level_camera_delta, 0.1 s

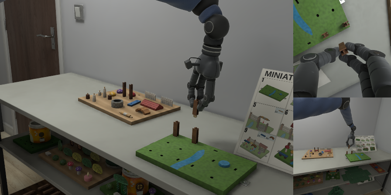R 187 337 1011, -12 99 10, -30 -13 95, 0, tips 0 -13 176, 15 16 177, -15 2 175. Base. Camera 475, 1 30 95, 100 -2 0

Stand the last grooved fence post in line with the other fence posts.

R523509450499499500501t500509496i500487495m500499499 B500500500
